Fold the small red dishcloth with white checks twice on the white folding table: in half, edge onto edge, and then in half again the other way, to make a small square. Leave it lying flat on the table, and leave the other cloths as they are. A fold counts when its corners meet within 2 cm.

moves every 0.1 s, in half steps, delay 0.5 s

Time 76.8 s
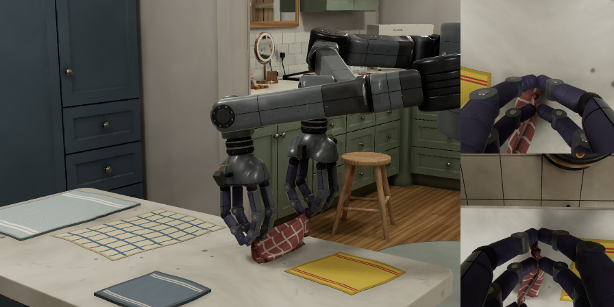C511 R544604633497600502578504438000t522494678i522508678m478510677r478491677e567518737 L508611606511599491423514562000t522506677i522492678m478489677r478509677e600528578

hold
hold
hold
hold
hold
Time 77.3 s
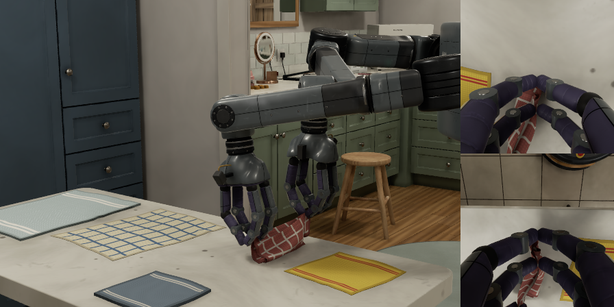C511 R544604633497600502578504438000t522494678i522508678m478510677r478491677e567518737 L508611606511599491423514562000t522506677i522492678m478489677r478509677e600528578

hold
hold
hold
hold
hold
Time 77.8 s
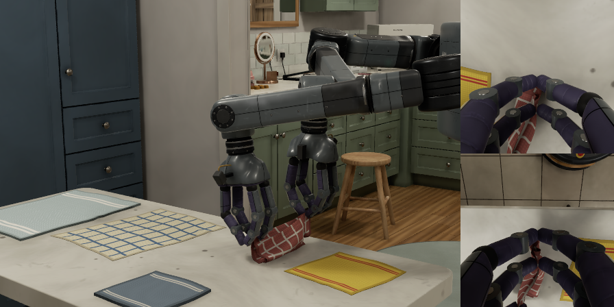C511 R544604633497600502578504438000t522494678i522508678m478510677r478491677e567518737 L508611607511599491423514562000t522506677i522492678m478489677r478509677e600528578

hold
hold
hold
hold
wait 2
R500508500 L499500502
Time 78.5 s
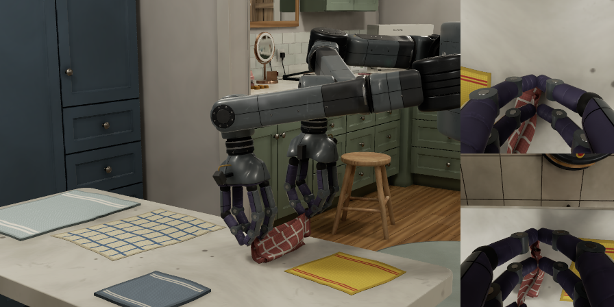C511 R544604633497600502578504438000t522494678i522508678m478510677r478491677e567518737 L508611607511599491423514562000t522506677i522492678m478489677r478509677e600528578

R499514502 L499502502
R494516506498500496500 L496502502
R490516510494500494500 L496502502
R482514515490500490500 L495502504499500497500
R476512521488500484500 L494504506498500496500
R472514525485500482500 L490510510494500494500
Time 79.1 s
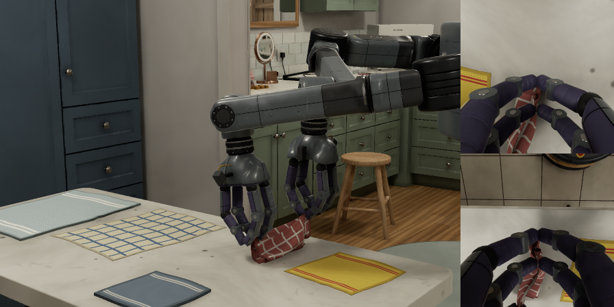C511 R544606633497600502578504438000t522494678i522508678m478510677r478491677e567519737 L508612607511599491423514562000t522506677i522492678m478489677r478509677e600528578

R469518526487500483500 L487514511493500492500
R480512519493500489500 L491508508494500494500
R494504506
hold
hold
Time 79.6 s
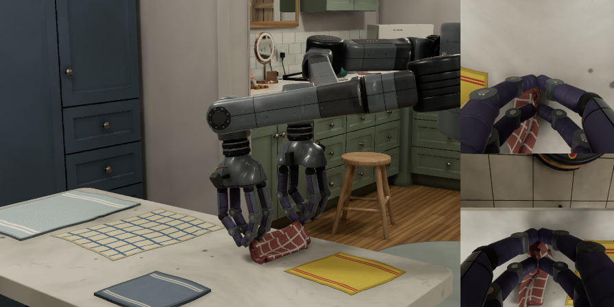C511 R540610637507600494578491438000t522494678i522508678m478510677r478491677e566523742 L507613608513599490423516562000t522506677i522492678m478489677r478509677e598529580

hold
hold
L498500503
R499498502
hold
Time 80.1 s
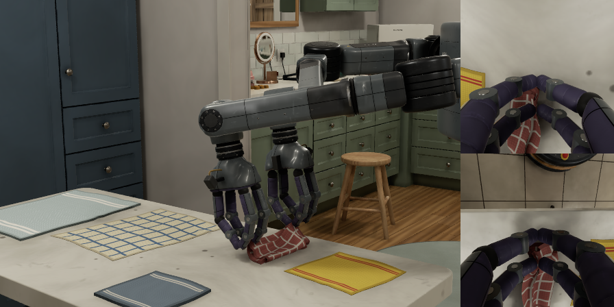C511 R537612639514598489577483439000t522494678i522508678m478510677r478491677e565528747 L506614609516598487423521561000t522506677i522492678m478489677r478509677e594530585

L499500502
hold
hold
hold
hold
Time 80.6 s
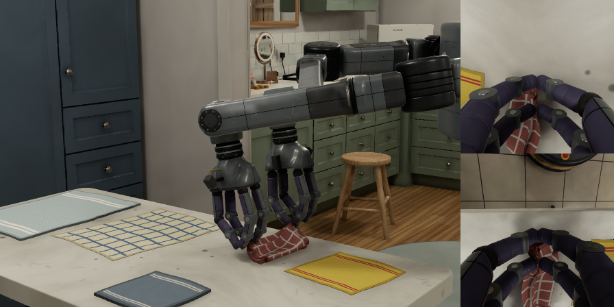C511 R537612640513599489577483439000t522494678i522508678m478510677r478491677e565528747 L505614609516598487424521561000t522506677i522492678m478489677r478509677e594530586

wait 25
R486512513494500494500 L492508507497500494500
R473524523491500488500e500520521 L483518513491500488500
R468530528487500486500e500524521 L480524519487500486500
R472530525487500486500 L481522517487500486500
R482526520491500488500 L487518511490500490500
R490520513495500493500 L492512507494500494500
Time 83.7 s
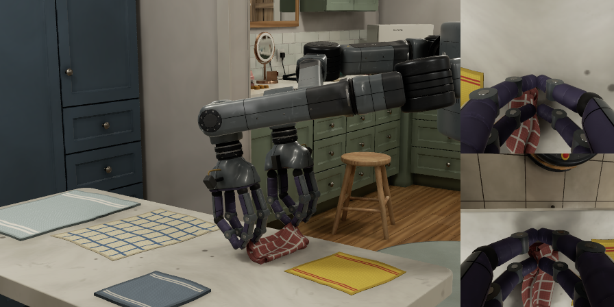C511 R537612640514598489577482439000t522494678i522509678m478510677r478491677e565528747 L505614609517598487424521561000t522506677i522492678m478489677r478509677e593530586

R494510506 L498506503497500498500
hold
hold
L498498499500500500500
hold
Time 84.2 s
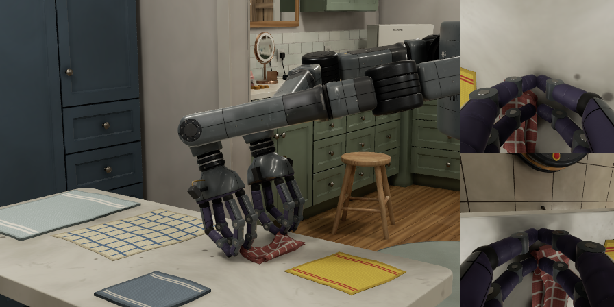C511 R530619646526594479574467441000t522494678i522508678m478510677r478491677e565535752 L501620613529593478427536558000t522506677i522492678m478489677r478509677e583533603

hold
L502500501
hold
R501498498
R501498498498500499500
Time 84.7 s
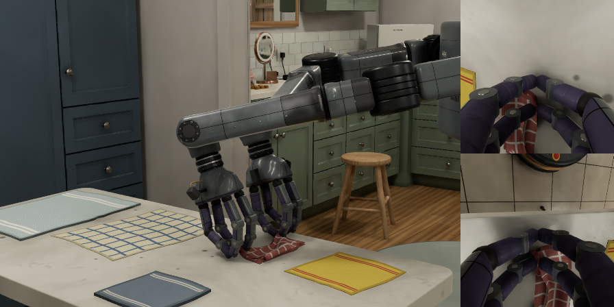C511 R529620646526594479574466442000t522494678i522508678m478510677r478491677e566536752 L501620613529593477427537558000t522506677i522492678m478489677r478509677e582534606

hold
R502500501
hold
hold
hold
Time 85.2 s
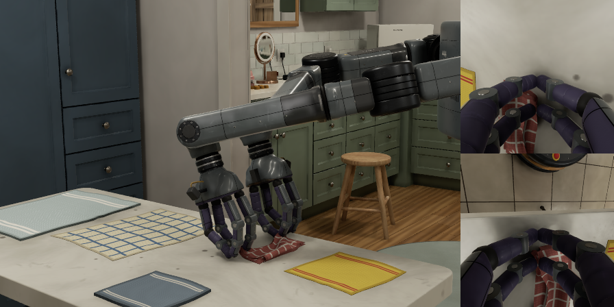C511 R529620646526594479574466442000t522494678i522508678m478510677r478491677e566536752 L501620613529593477427537558000t522506677i522492678m478489677r478509677e582534606

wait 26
R500498500t500506497i500491496m500492497r500507497 L500498500t500494497i500509496m500507497r500493497
R500496500t500491499i500506498m500506499r500493499 L499494502t500509500i500494499m500493500r500507500
R499492502t500478499i500526499m500525499r500474500 L499492502t500527500i500474499m500475500r500526500
R498488503502500501500t500465499i500533499m500534499r500466499 L498488503t500531499i500467499m500467500r500535499
R498482503504500505500i500531500m500530500r500471500 L496482502504500505500t500524499i500469499m500472499r500530499
R500474504508500509500t500481499 L496474500509500512500t500517499m500484499
R506464506513500517500 L499464490515500518500t500509499
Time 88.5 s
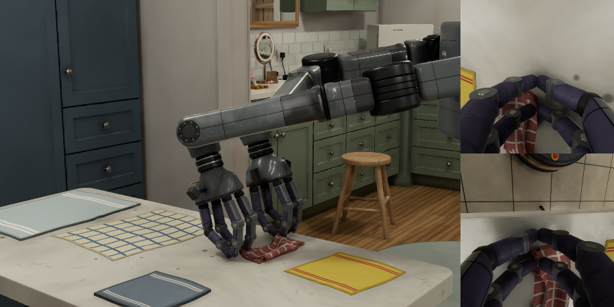C511 R530620646527594478574466442000t522494677i522509678m478510677r478491677e566536752 L501620613529593477427537558000t522506677i522491678m478489677r478509677e582534606

R515458506517500523500 L501454482519500523500
R526456508520500525500 L504454472520500525500
R532460509519500523500e500440496 L506460466521500524500
R528472504515500518500 L506472469519500520500
R521484500511500513500 L507484476513500514500
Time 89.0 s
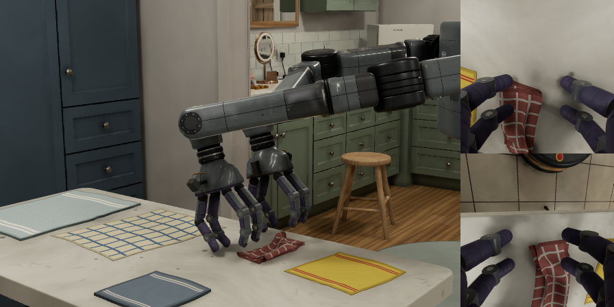C511 R529615647522596483575473440067t522457676i522543676m478543676r478457676e565533753 L499615613523595481425530559066t522541676i522457676m478457676r478543676e584531601

R512494500 L503492488508500507500
R503498502 L502498497
hold
hold
L500500500
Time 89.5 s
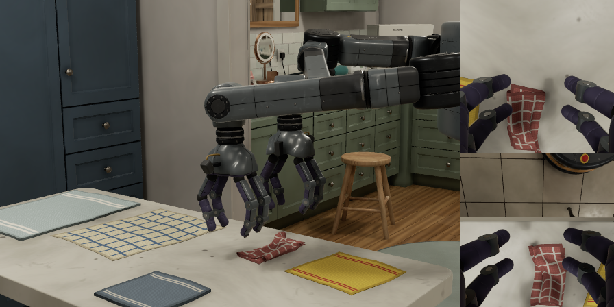C511 R535605649501600498578498438071t522455676i522545676m478545676r478456676e565519753 L500605606502600498422503562070t522544676i522455676m478455676r478545676e598528580

hold
L501500498
hold
L501500498
hold
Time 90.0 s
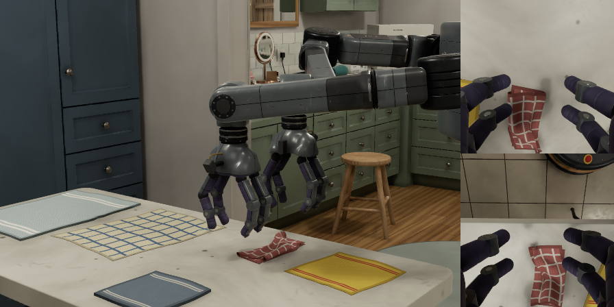C511 R536605650500600500578500438071t522455676i522545676m478545676r478456676e565518753 L500605605500600500422500562070t522544676i522455676m478455676r478545676e601528577

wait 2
R513490514 L508496507499484502500t500492500i500508500m500508500r500492500
R527478529 L516492516499468502500t500488500i500512500m500512500r500488500
R539468545 L525492524499464502500t500488500i500512500m500512500r500488500
R548466557 L531496530500464500500t500498500i500504500m500504500r500496500e515488486
R552468562 L532500532500462500500t500489497i500516496m500516496r500484496e517490487
R554470563 L531500530500462500500t500498500i500503500m500503500r500497500
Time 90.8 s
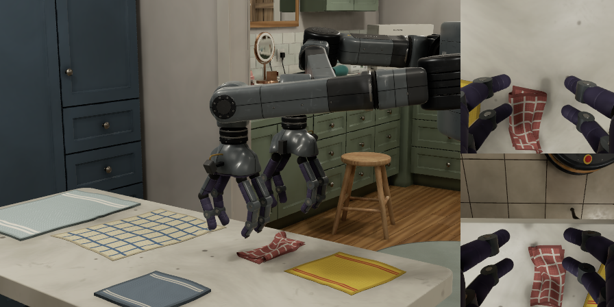C511 R536605650500600500578500438071t522455676i522545676m478545676r478456676e565518753 L500605605500600500422500562070t522544676i522455676m478455676r478545676e602528577

R555470561e516474565 L531502530500464500500t500488497i500516496m500516496r500485496
R555472561 L531502530502464501500t500502502i500496502m500496502r500504502
R550476557 L533502531502464501500
R544480548 L532504532500464500500t500505502
R533486535 L530506531500464500500
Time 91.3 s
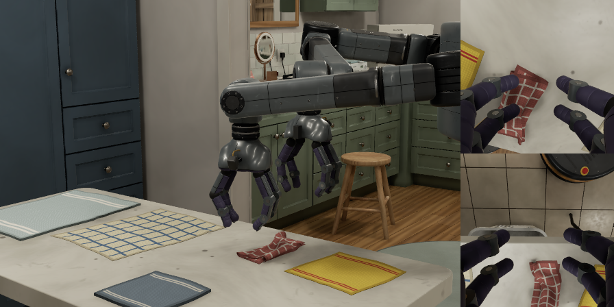C511 R547597662499600499578500438071t522455676i522545676m478545676r478456676e566513768 L507604611499600499406499533046t522533675i522468675m478468675r478532675e606526573

R521492524 L531506530500464500500i500499500
L531508530500464500500
R503500502 L531508530500464500500
R500500500 L531508530502462501500
L530510531502462501500
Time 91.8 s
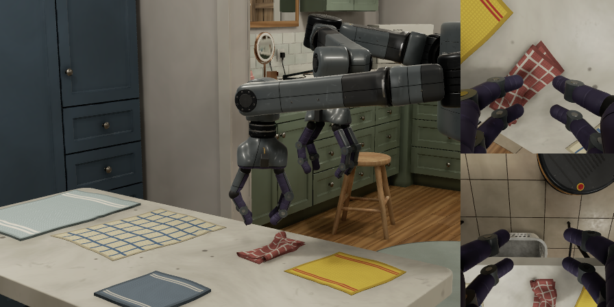C511 R561590678499600499578500438071t522455676i522545676m478545676r478456676e571508786 L516604620498600499400498498039t522529676i522471676m478471676r478529676e609526570

L529512530500464500500
L528516528500464500500e500500500
L525518524500464500500e500500500
L521520519500464500500e496500502
L513518514500464500500
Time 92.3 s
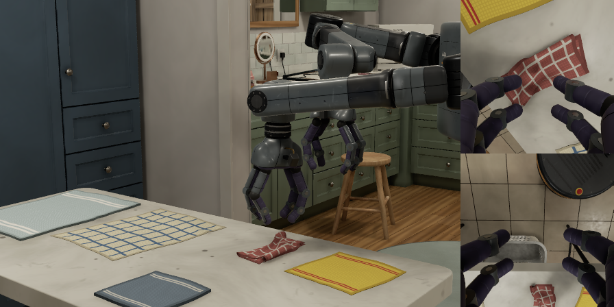C511 R564589681500600500578500438071t522455676i522545676m478545676r478456676e572508789 L524607628497600498407497463040t522530676i522470676m478470676r478530676e612527568

L503512506502466501500
L502506501502480501500
L501502498500494500500
hold
hold
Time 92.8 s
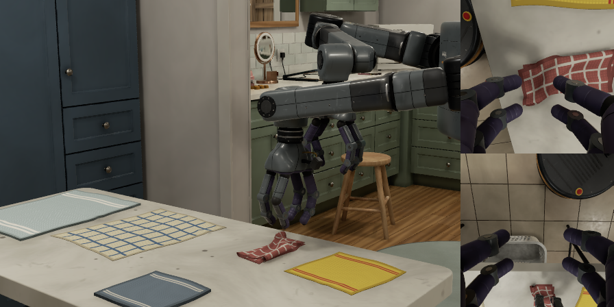C511 R564589681500600500578500438071t522455676i522545676m478545676r478456676e572508789 L532611635497600497426496433040t522530676i522470676m478470676r478530676e612527568

hold
hold
L500518500
L498536499
L499536497
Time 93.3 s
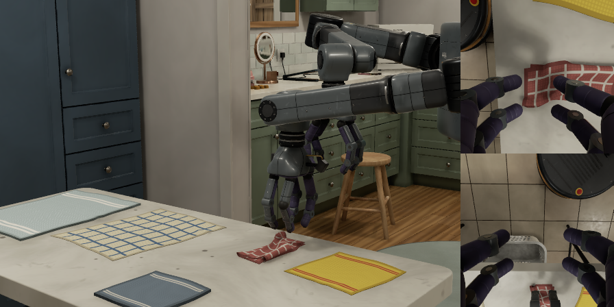C511 R564589681500600500578500438071t522455676i522545676m478545676r478456676e572508789 L532613636497600497438496422040t522530676i522470676m478470676r478530676e611528569

L500526500
L502520501
L502516501
L500508500
hold
hold
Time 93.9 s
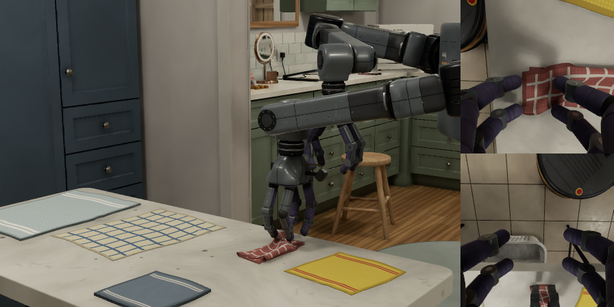C511 R564589681500600500578500438071t522455676i522545676m478545676r478456676e572508789 L532619636498600497438496422040t522530676i522470676m478470676r478530676e611530569

L497506498t500495500i500504500m500504500r500495500
L496506495
L496506495t500495500r500495500
L497504494t500495500i500504500m500504500r500495500
L497504494t500495500i500504501m500504501r500495500
L496504495t500495500m500504500r500495500
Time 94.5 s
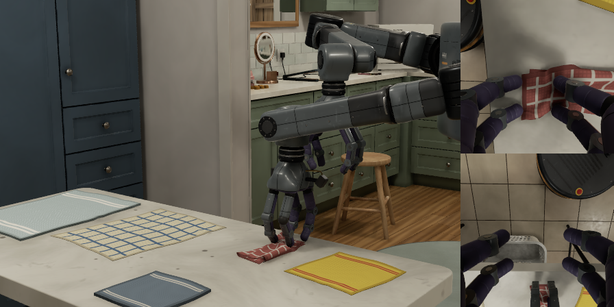C511 R564589681500600500578500438071t522455676i522545676m478545676r478456676e572508789 L532622636498600497438496422040t522530676i522471676m478471676r478530676e611531569

L496504495t500495500i500504500m500504500r500495500
L496506495t500495500i500505500m500505500r500495500
L496506495t500495500i500505500m500505500r500495500
L499504495t500495500i500504500m500505500r500495500
L499504495t500495500i500505500m500505500r500495500
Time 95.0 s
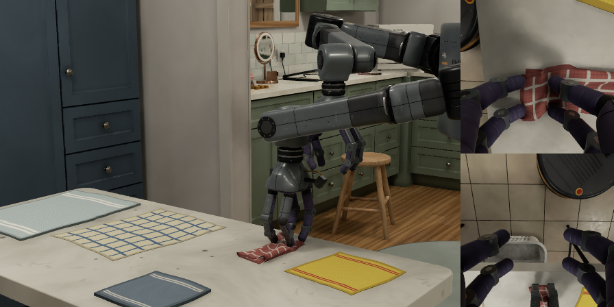C511 R564589681500600500578500438071t522455676i522545676m478545676r478456676e572508789 L531622635497600497438496422027t522522676i522476675m478476676r478524676e611531569

L498506496t500494500i500505500m500505500r500495500
L498504496t500494500m500505500r500495500
L498504496t500494500i500505500m500505500r500495500
L496506495t500494499i500505500m500505500r500495500
L498506496t500494499i500505500m500505500r500495500
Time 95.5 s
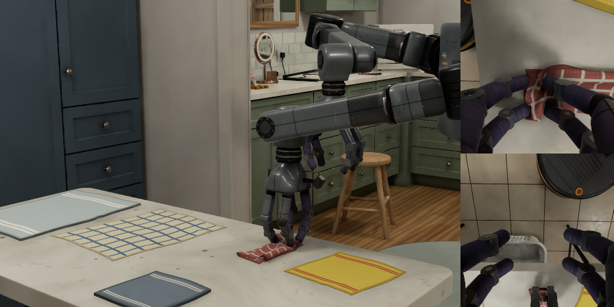C511 R564589681500600500578500438071t522455676i522545676m478545676r478456676e572508789 L530622634497600497438496422015t522515676i522481676m478482676r478518676e611531569

L498506496t500494500i500505500m500506500r500495500
L499506495i500506499m500507499r500495500
L498506496t500499499i500502499m500508499r500494500
Lm500504498r500493499
L499508497t500495498i500506498m500506497r500496498
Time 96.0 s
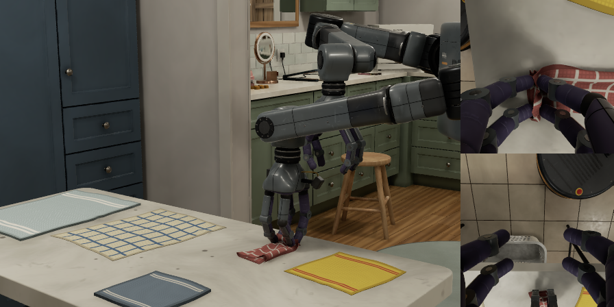C511 R564589681500600500578500438071t522455676i522545676m478545676r478456676e572508789 L529622632497600497438496422002t522507676i522486676m478487676r478512676e611531569

Lt500491497i500510497m500511495r500492496
L499500497
L498490496501500498500
L495480493505500496500
L493470489506500494500i500510496
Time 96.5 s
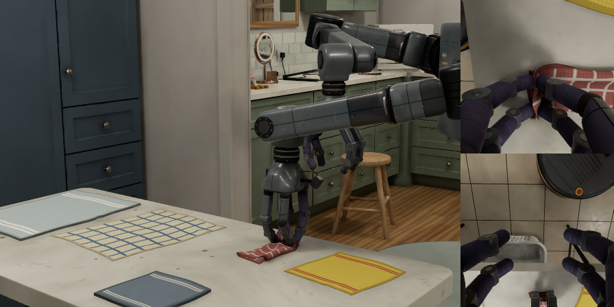C511 R564589681500600500578500438071t522455676i522545676m478545676r478456676e572508789 L529621632497600497438496422001t522506677i522486677m478489678r478509677e611531569

L487464483506500494500
L480462479506500497500
L487476486504500498500
hold
hold
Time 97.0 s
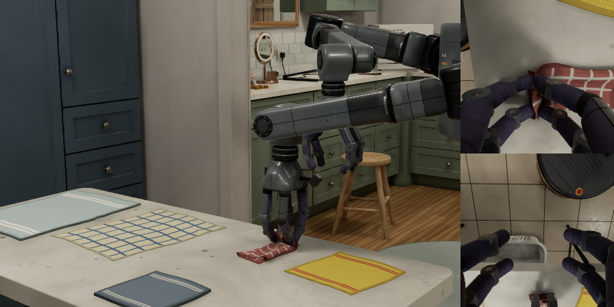C511 R564589681500600500578500438071t522455676i522545676m478545676r478456676e572508789 L528619631499600499437498422000t522505677i522486677m478489677r478509677e611530569

L500500500
L498498499
L493486492501500498500
L485472482504500498500
L476468470507498495500
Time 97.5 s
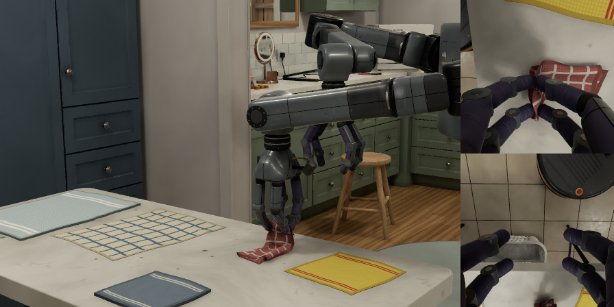C511 R564589681500600500578500438071t522455676i522545676m478545676r478456676e572508789 L525612628502600503437503422000t522505677i522486677m478489677r478509677e611529569

L470472464509500492500
L468478463508500493500
L469486466508500493500
L465500461509500492500
L460514454512500491500
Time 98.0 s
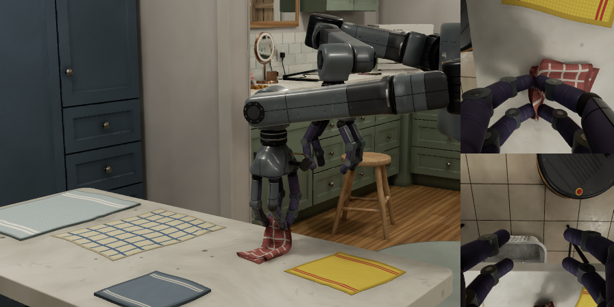C511 R564589681500600500578500438071t522455676i522545676m478545676r478456676e572508789 L523608625503600505438506422000t522505677i522486677m478489677r478509677e611529569

L459532451513500489500
L465540457512500491500
L479528476507500495500
hold
hold
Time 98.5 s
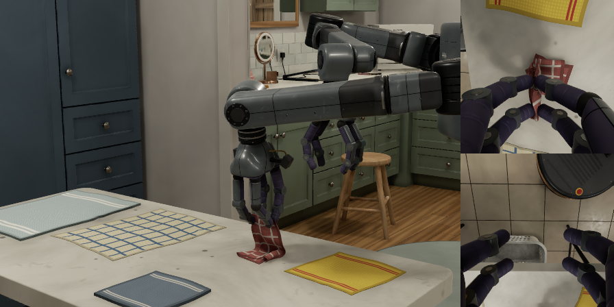C511 R564589681500600500578500438071t522455676i522545676m478545676r478456676e572508789 L514605614512598514439519423000t522505677i522486677m478489677r478509676e607529572

hold
hold
L493518492504500498500
L487536483508500493500
L487540483
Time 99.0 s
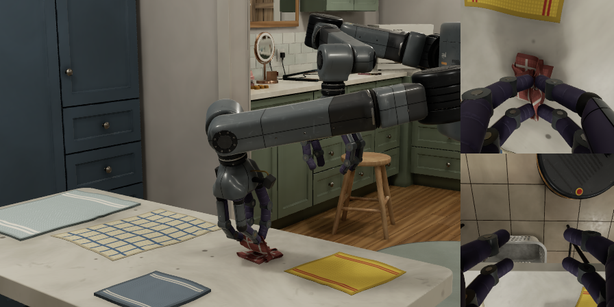C511 R564589681500600500578500438071t522455676i522545676m478545676r478456676e572508789 L508611607518596522440528425000t522505677i522486677m478489677r478509676e600534579

L489534487504500498500
L494520494
hold
hold
hold
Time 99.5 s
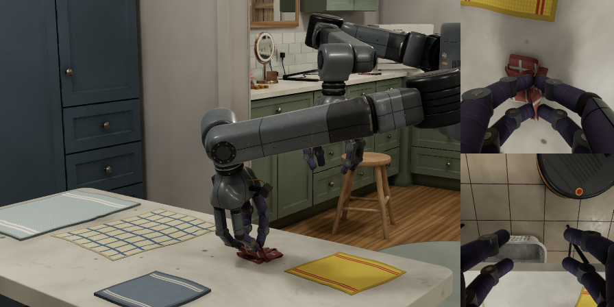C511 R564589681500600500578500438071t522455676i522545676m478545676r478456676e572508789 L506616605520594526441533426000t522505677i522486677m478489677r478509676e598536581

Lt500497498i500506497m500506497r500496498
L500498500t500516501i500490500m500488500r500514501
Lt500530501i500471500m500469500r500533501
Lt500542499i500465499m500462499r500539499
Lt500531498i500473499r500530499
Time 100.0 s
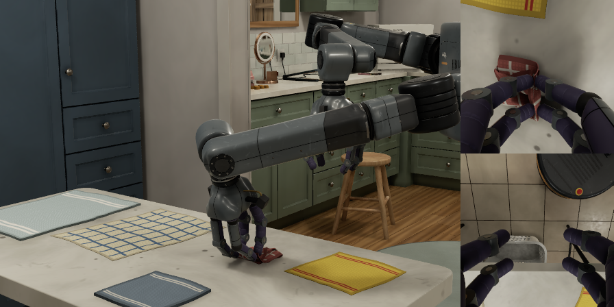C511 R564589681500600500578500438071t522455676i522545676m478545676r478456676e572508789 L505620604521594527441534427000t522505677i522486677m478489677r478509676e596539585

Lt500524498r500519499
Lt500516499r500513500
L500508496501500498500t500513499r500511499
Lt500511500
L501510498t500509500r500509500
L501508498t500508501
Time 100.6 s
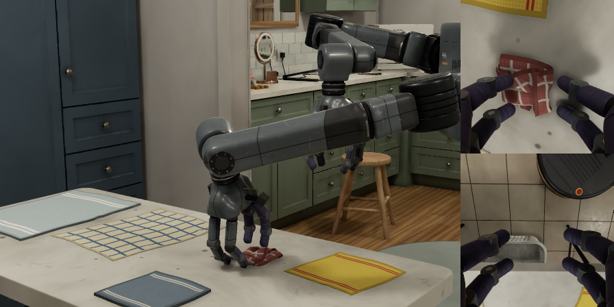C511 R564589681500600500578500438071t522455676i522545676m478545676r478456676e572508789 L505619604521594527441534427065t522539676i522456676m478456677r478541676e596539584

L500504496r500506501
L499496495500500500500t500503501i500501500m500502500r500502501
L500486496495500504500t500495501i500506500m500507500r500492501
L501468498488500509500t500486500i500514499m500515499r500482499e517472475
L502452501483500513500t500479498i500524496m500524496r500472496e522460469
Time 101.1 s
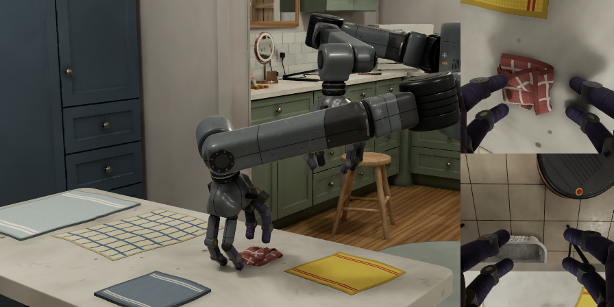C511 R564589681500600500578500438071t522455676i522545676m478545676r478456676e572508789 L505618604521594526441534426081t522551674i522451676m478450676r478551675e596538584

L504440505482500515500t500501500i500494500m500494500r500503500e529456466
Re501496498 L508432509482500515500t500507501r500511501
L511438513480500514500
L513456514480500514500
L509478512484500512500t500501500
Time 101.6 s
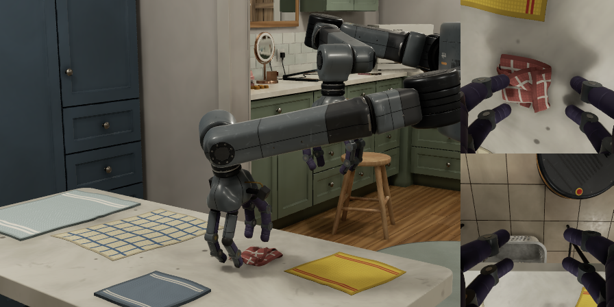C511 R563589681500600500578500438071t522455676i522545676m478545676r478456676e572508789 L505615603517596522440528425074t522549676i522456676m478456676r478547676e598535581

L503490506
hold
hold
hold
L518476492
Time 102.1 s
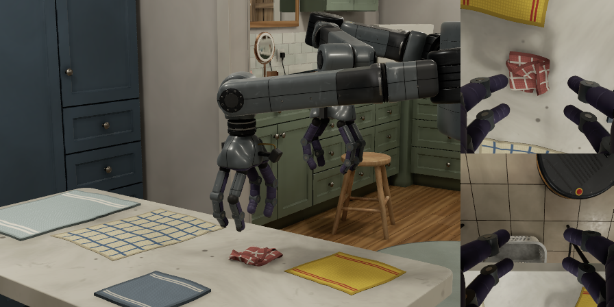C511 R564589681500600500578500438071t522455676i522545676m478545676r478456676e572507789 L507599605502600503438504422079t522549676i522451676m478451676r478549676e606524573

L539454481
L562450473
L576460472
L565474480
L546488487
